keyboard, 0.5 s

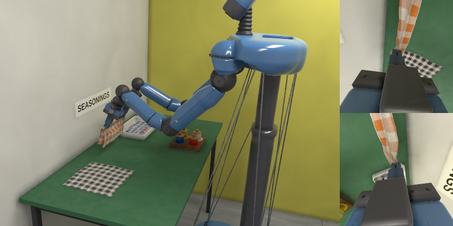R -260 614 1789, -41 90 13, -86 -43 27, 3. L -320 614 1600, -41 90 13, 86 43 -27, 2. Base. Camera 1614, 1 31 95, 100 -4 0

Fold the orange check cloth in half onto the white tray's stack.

R> z3 B 0 -44 0.1
